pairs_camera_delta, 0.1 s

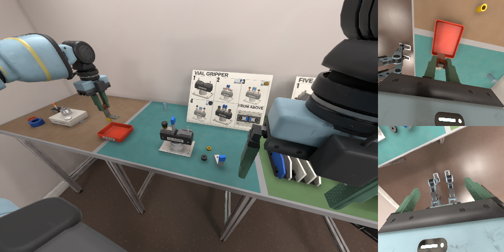R 147 85 191, 0 79 61, 93 23 -30, 110. L -379 -86 559, 1 80 60, 29 -58 77, 22. Base. Camera 1269, 0 -79 -61

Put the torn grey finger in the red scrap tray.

R: position x=+0 y=+0 z=+0 | L: position x=-22 y=+15 z=+44 rotation rx=+0.5 ry=+4.0 rz=+3.0 grip=-22
